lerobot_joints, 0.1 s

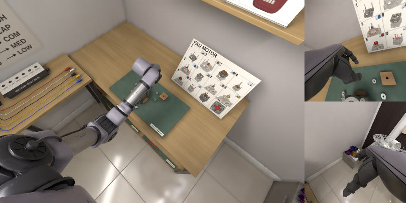R joints -3 7 135 -21 -100 66, 403 -362 247, 31 13 -94, 38 -92 0, 96, tips 15 -12 123, 26 105 124, 5 106 125, -16 106 122, -40 102 103. L joints 21 13 86 4 -72 24, 595 376 135, 2 -11 -99, -92 -38 2, 17, tips 15 -25 124, 22 -69 126, 5 -43 74, -11 -40 66, -27 -38 59. Torso joints 480. Base. Head 43 63. Camera 206 43 834, 33 31 -89, 68 -73 0
{"right_j1.pos": -2.9, "right_j2.pos": 6.9, "right_j3.pos": 134.5, "right_j4.pos": -21.5, "right_j5.pos": -100.1, "right_j6.pos": 66.5, "right_grip.pos": 100, "right_thumb_x.pos": 15.0, "right_thumb_y.pos": -12.0, "right_thumb_z.pos": 123.1, "right_index_x.pos": 25.9, "right_index_y.pos": 105.4, "right_index_z.pos": 124.4, "right_middle_x.pos": 5.0, "right_middle_y.pos": 106.2, "right_middle_z.pos": 125.3, "right_ring_x.pos": -16.1, "right_ring_y.pos": 106.2, "right_ring_z.pos": 121.7, "right_little_x.pos": -39.7, "right_little_y.pos": 102.0, "right_little_z.pos": 103.2, "left_j1.pos": 20.9, "left_j2.pos": 12.6, "left_j3.pos": 85.9, "left_j4.pos": 4.2, "left_j5.pos": -71.7, "left_j6.pos": 23.8, "left_grip.pos": 17, "left_thumb_x.pos": 15.1, "left_thumb_y.pos": -24.6, "left_thumb_z.pos": 124.3, "left_index_x.pos": 22.4, "left_index_y.pos": -69.0, "left_index_z.pos": 125.6, "left_middle_x.pos": 5.0, "left_middle_y.pos": -43.4, "left_middle_z.pos": 74.3, "left_ring_x.pos": -11.3, "left_ring_y.pos": -40.3, "left_ring_z.pos": 65.7, "left_little_x.pos": -27.0, "left_little_y.pos": -37.6, "left_little_z.pos": 59.4, "t1.pos": 480.4, "forward.pos": 0.0, "left.pos": 0.0, "turn_left.pos": 0.0, "pan.pos": 43.2, "tilt.pos": 63.1}

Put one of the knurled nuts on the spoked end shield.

{"right_j1.pos": -2.9, "right_j2.pos": 7.0, "right_j3.pos": 134.6, "right_j4.pos": -21.3, "right_j5.pos": -100.2, "right_j6.pos": 66.6, "right_grip.pos": 100, "right_thumb_x.pos": 15.0, "right_thumb_y.pos": -11.9, "right_thumb_z.pos": 123.1, "right_index_x.pos": 25.9, "right_index_y.pos": 105.4, "right_index_z.pos": 124.4, "right_middle_x.pos": 5.0, "right_middle_y.pos": 106.2, "right_middle_z.pos": 125.3, "right_ring_x.pos": -16.1, "right_ring_y.pos": 106.2, "right_ring_z.pos": 121.8, "right_little_x.pos": -39.7, "right_little_y.pos": 102.0, "right_little_z.pos": 103.2, "left_j1.pos": 17.9, "left_j2.pos": 7.4, "left_j3.pos": 82.3, "left_j4.pos": -5.1, "left_j5.pos": -65.5, "left_j6.pos": 23.8, "left_grip.pos": 12, "left_thumb_x.pos": 15.1, "left_thumb_y.pos": -24.6, "left_thumb_z.pos": 125.2, "left_index_x.pos": 22.4, "left_index_y.pos": -67.0, "left_index_z.pos": 125.6, "left_middle_x.pos": 5.0, "left_middle_y.pos": -44.4, "left_middle_z.pos": 74.3, "left_ring_x.pos": -11.3, "left_ring_y.pos": -40.3, "left_ring_z.pos": 66.7, "left_little_x.pos": -27.0, "left_little_y.pos": -37.6, "left_little_z.pos": 60.4, "t1.pos": 480.5, "forward.pos": 0.0, "left.pos": 0.0, "turn_left.pos": 0.0, "pan.pos": 43.2, "tilt.pos": 63.1}
